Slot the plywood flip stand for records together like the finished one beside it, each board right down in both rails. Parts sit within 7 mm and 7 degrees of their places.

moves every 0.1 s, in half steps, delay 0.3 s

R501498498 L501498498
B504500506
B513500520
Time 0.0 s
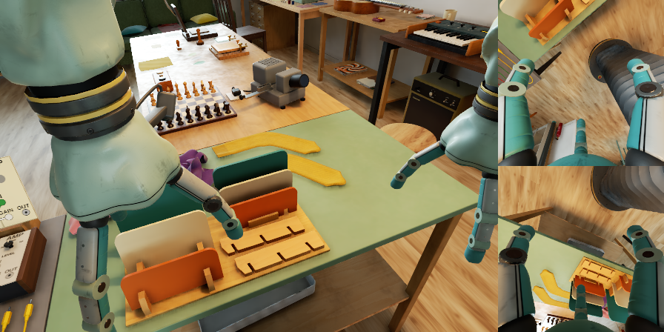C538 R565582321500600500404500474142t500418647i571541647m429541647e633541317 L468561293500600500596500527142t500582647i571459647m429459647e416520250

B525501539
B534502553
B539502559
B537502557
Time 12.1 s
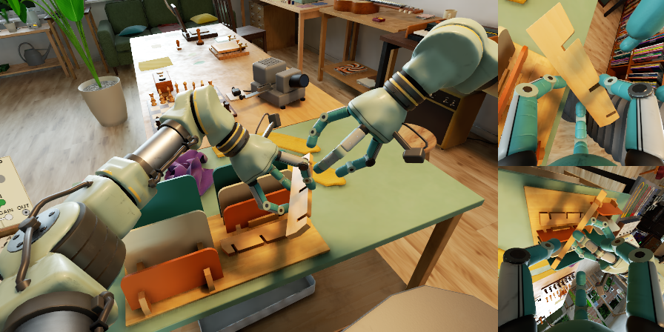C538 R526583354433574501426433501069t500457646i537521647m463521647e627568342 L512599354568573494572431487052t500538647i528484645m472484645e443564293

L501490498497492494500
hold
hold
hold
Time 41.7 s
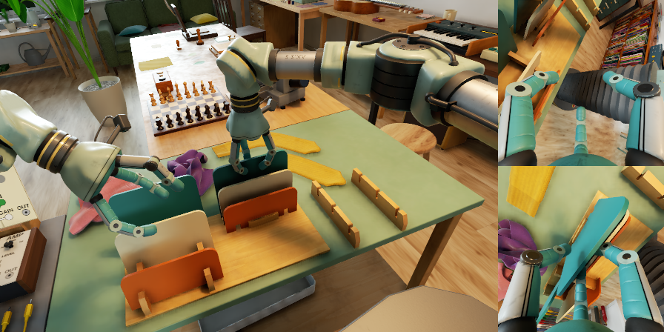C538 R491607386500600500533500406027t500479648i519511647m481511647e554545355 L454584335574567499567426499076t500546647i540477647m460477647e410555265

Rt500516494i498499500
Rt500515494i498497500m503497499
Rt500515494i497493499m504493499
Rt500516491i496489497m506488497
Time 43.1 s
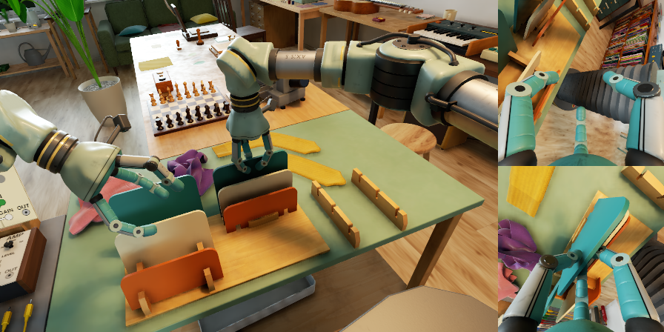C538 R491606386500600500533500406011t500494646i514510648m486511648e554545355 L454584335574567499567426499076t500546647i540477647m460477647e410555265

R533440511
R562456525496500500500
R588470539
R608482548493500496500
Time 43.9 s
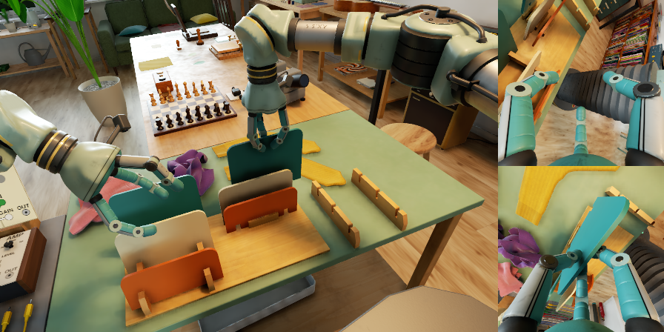C538 R505594393501600497533497406011t500494646i514510648m486511648e566537357 L454584335574567499567426499076t500546647i540477647m460477647e410555265

R626492549491500495500
R625494535485500494500
R617496519480502491500
R598502499477502492500
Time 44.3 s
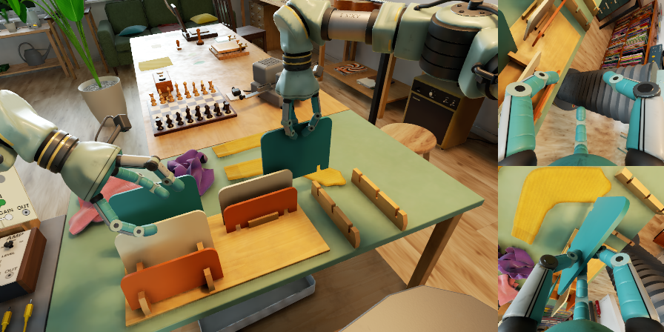C538 R525594402502600493533492406011t500494646i514510648m486510648e576535357 L454584335574567499567426499076t500546647i540477647m460477647e410555265

R575508489479502493500
R547514485485500494500
R524516486
R511512488
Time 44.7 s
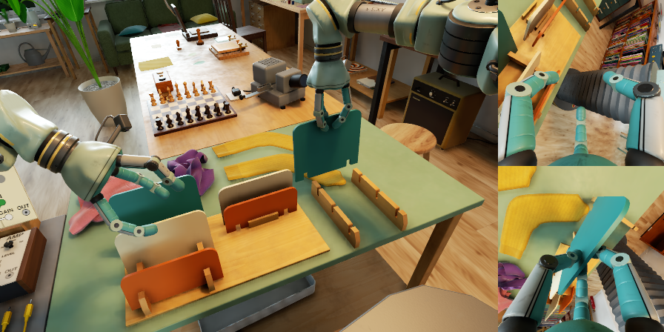C538 R544594405506598481532480407011t500494646i514510648m486510648e580535357 L454584335574567499567426499076t500546647i540477647m460477647e410555265

hold
hold
hold
R500498496
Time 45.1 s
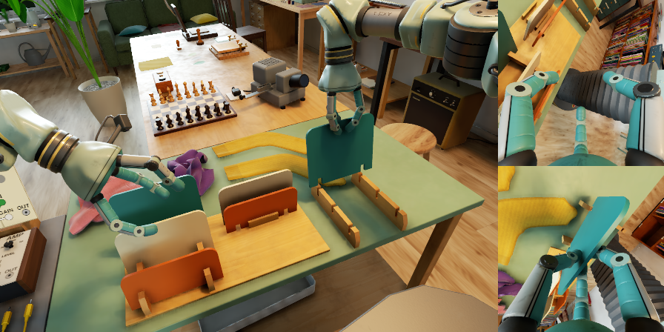C538 R547596404508597477532476408011t500494646i514510648m486510648e582536357 L454584335574567499567426499076t500546647i540477647m460477647e410555265

hold
hold
hold
hold
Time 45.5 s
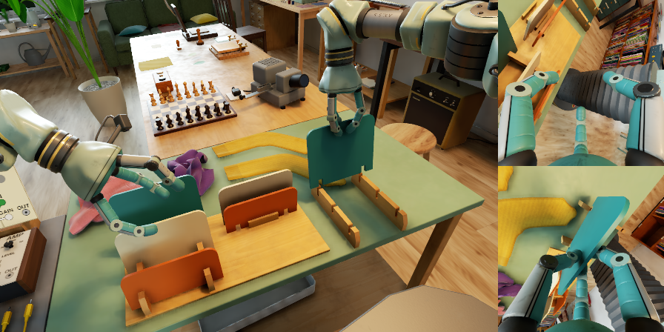C538 R547597404508597477531476408011t500494646i514510648m486510648e582536357 L454584335574567499567426499076t500546647i540477647m460477647e410555265

hold
R499496493
hold
R499496493
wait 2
R501498494
R499500493
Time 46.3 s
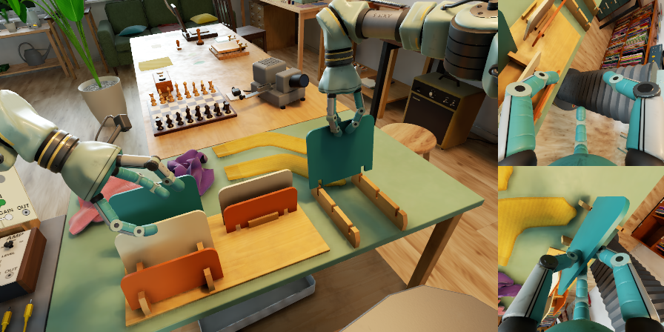C538 R547597404508597477531476408011t500494646i514510648m486510648e582536358 L454584335574567499567426499076t500546647i540477647m460477647e410555265

R499506490
R500512488
R501520487
R502526488
R501528489
R503528490
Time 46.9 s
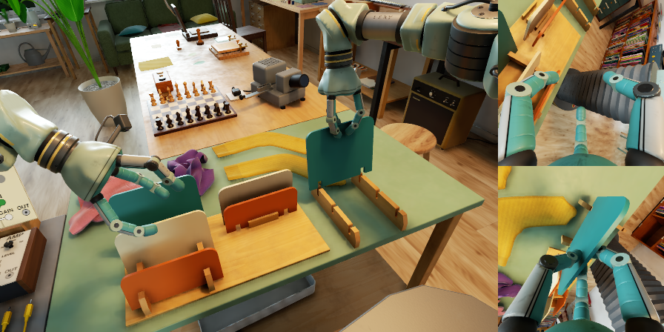C538 R547599403508597477531476408011t500494646i514510648m486510648e583537358 L454584335574567499567426499076t500546647i540477647m460477647e410555265

R503528490
R503526490
R503522490
R501520489
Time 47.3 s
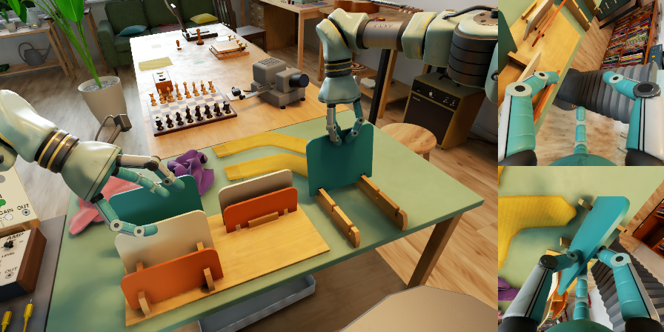C538 R547603402508597477532476408011t500494646i514510648m486510648e585540358 L454584335574567499567426499076t500546647i540477647m460477647e410555265

R500514491
R501508494
R500502496
hold
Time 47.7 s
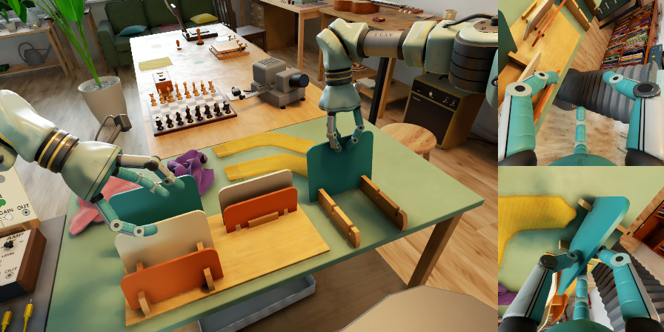C538 R547608401508597477531476408011t500494646i514510648m486510648e586543358 L454584335574567499567426499076t500546647i540477647m460477647e410555265

hold
Rt500516491i499497499m500497499
Rt500508496i500499500m500499500
R500498496t500499500i500499500m500499500
R500494496t500496501i501498500m499498500
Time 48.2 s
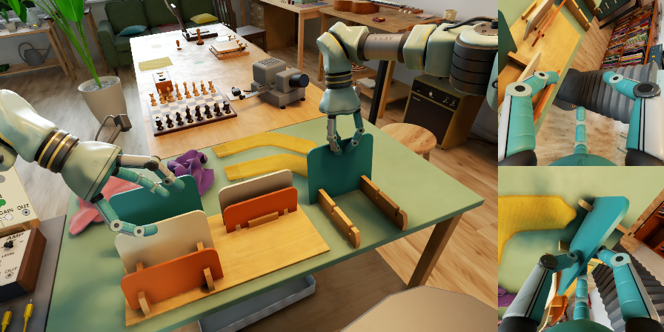C538 R547608401508597477531476408011t500495646i514511648m486511648e586543358 L454584335574567499567426499076t500546647i540477647m460477647e410555265

R501488498t500496500i503499499m497499499
R500476500t500496500i504500500m496500500
R496464503t500488500i508503499m492502499
R487450499502500501500t500481500i511504499m490504499
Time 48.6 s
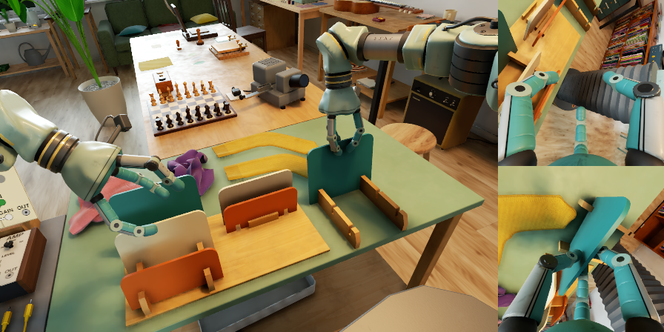C538 R547608400508597477531476408015t500492647i515512648m485512648e586543358 L454584335574567499567426499076t500546647i540477647m460477647e410555265

R470444493504500502500t500485500i507502499m494502499e472482501
R441444479508500502500i502500499m498500499
R413452463510500503500t500498500i499499500
R391460449513500505500
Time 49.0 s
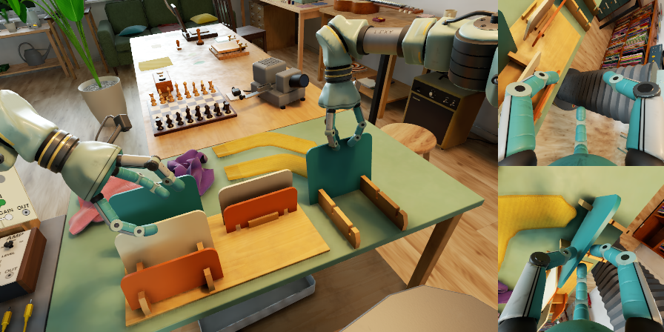C538 R545602401508597478532477408039t500475646i525515647m476515647e584539358 L454584335574567499567426499076t500546647i540477647m460477647e410555265

R377470441515500506500i499499500
R375484440515500506500
R379502442515500506500
R386522446515500506500
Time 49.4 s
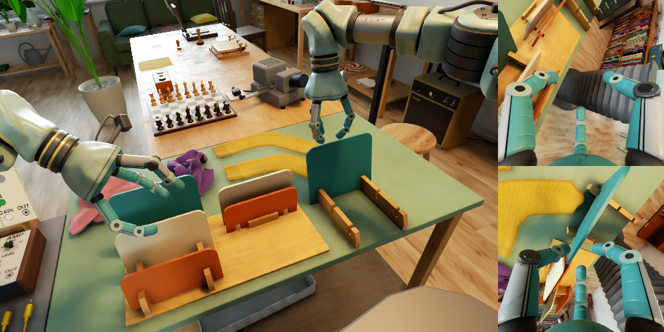C538 R532596396506598483532482407039t500473646i524514647m476514646e580537358 L454584335574567499567426499076t500546647i540477647m460477647e410555265

R392538447513500505500
R397546450513500505500
R401548452513500505500
R414544457511500506500
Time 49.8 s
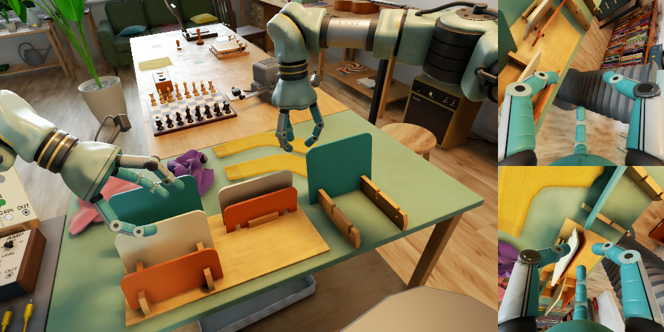C538 R513597388503600491532491406039t500473646i524514647m476514646e571539357 L454584335574567499567426499076t500546647i540477647m460477647e410555265

R428536465509500505500
R453522477
R474512486504500502500
hold
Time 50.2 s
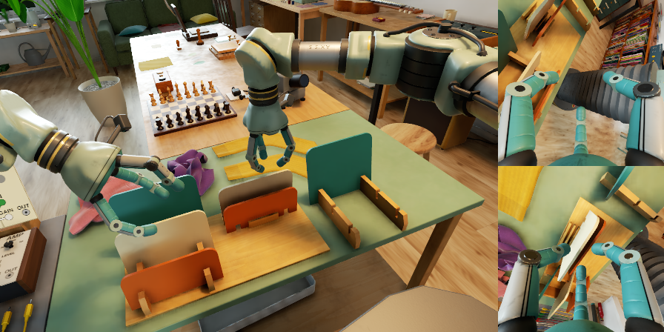C538 R497605382501600498533498406039t500473646i524514647m476514646e562545357 L454584335574567499567426499076t500546647i540477647m460477647e410555265

hold
R502498496
hold
hold
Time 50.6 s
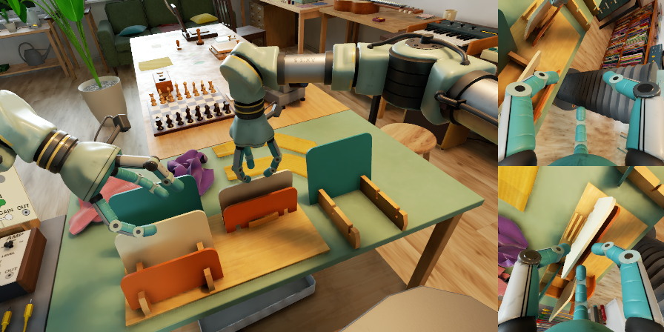C538 R492607380500600500533500405039t500473646i524514647m476514646e559546356 L454584335574567499567426499076t500546647i540477647m460477647e410555265

hold
hold
hold
R504498500
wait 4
R503502499
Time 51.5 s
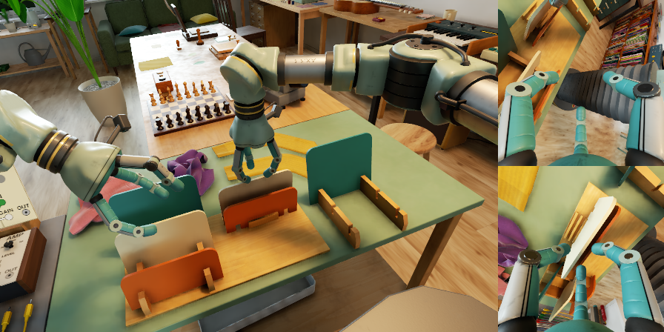C538 R493607380500600500533500405039t500473646i524514647m476514646e560546356 L454584335574567499567426499076t500546647i540477647m460477647e410555265

R503510499
R503524499
R502536496502498501500
R502540496
R502538496
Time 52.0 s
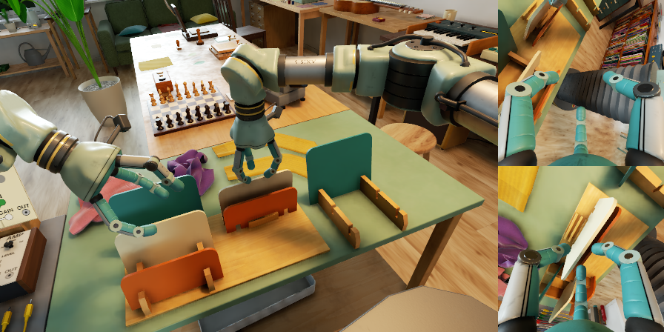C538 R493609380500600500533500405039t500473646i524514647m476514646e560547356 L454584335574567499567426499076t500546647i540477647m460477647e410555265

R502528496500500500500
R501518498
hold
hold
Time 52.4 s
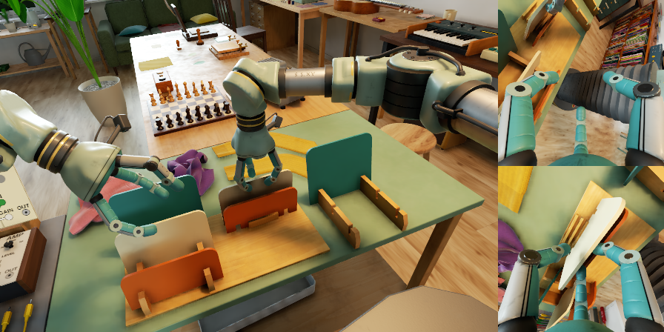C538 R493615380500600500533500406039t500473646i524514647m476514646e560551356 L454584335574567499567426499076t500546647i540477647m460477647e410555265

hold
R504498497
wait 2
Rt500509500i493496500m507496500
Rt500512500i493496501m506496501
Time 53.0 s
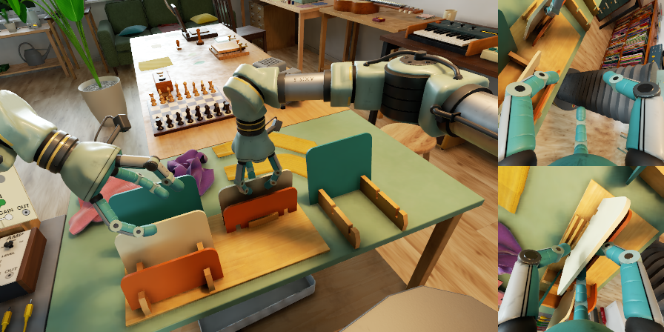C538 R493617380500600500533500406039t500473646i524514647m476514646e560552356 L454584335574567499567426499076t500546647i540477647m460477647e410555265

Rt500512499i493496501m506496501
Rt500514497i494496500m506496500
Rt500515495
Rt500515495
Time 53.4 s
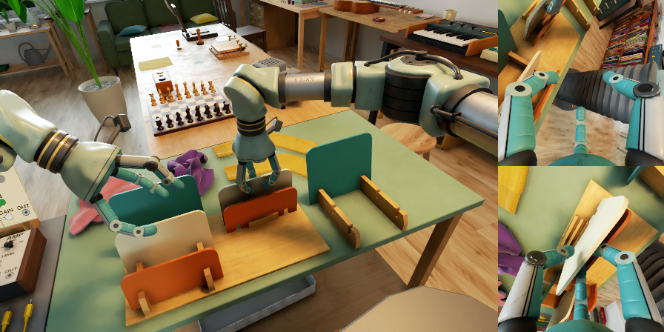C538 R493617380500600500533500406021t500485646i517510648m482510647e560552356 L454584335574567499567426499076t500546647i540477647m460477647e410555265

Rt500515494i496497498m504497499
Rt500515494i495494496m505494497
Rt500516493i494490495m506490496
Rt500515492i493486494m507486494
